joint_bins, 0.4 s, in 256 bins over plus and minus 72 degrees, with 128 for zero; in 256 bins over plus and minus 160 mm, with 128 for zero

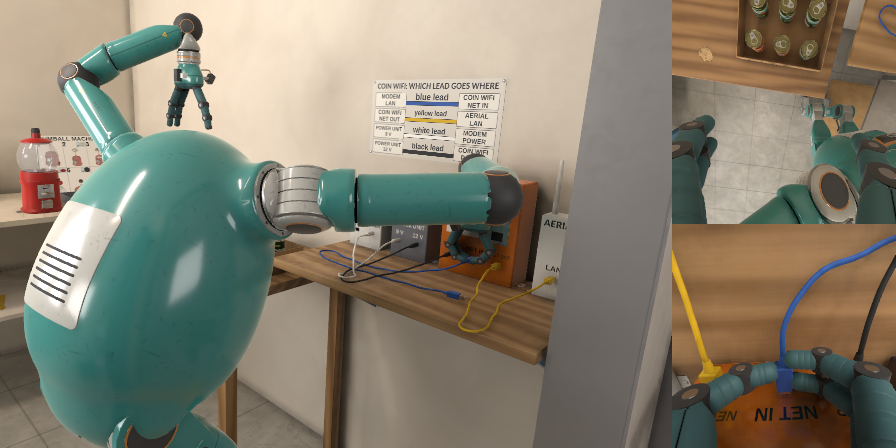R joints 94 80 -58 92 89 -87 -50, 579 -348 866, 13 0 -99, 9 100 2, 7, tips 0 -13 130, 12 8 129, -12 12 131. L joints 62 131 11 109 -35 115 -49, 274 333 1167, 0 0 -100, 0 -100 0, 126, tips 0 75 145, 12 -74 147, -12 -74 147. Torso joints 368. Base. Camera -534 -771 1209, 78 59 -22, 61 -79 4

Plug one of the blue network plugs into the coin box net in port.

129 126 128 124 127 128 126 0 128 128 128 128 128 128 128 128 128 127 128 128 128 128 128 128 255 128 128 128 128 128 128 128 128 128 128 128 128 128
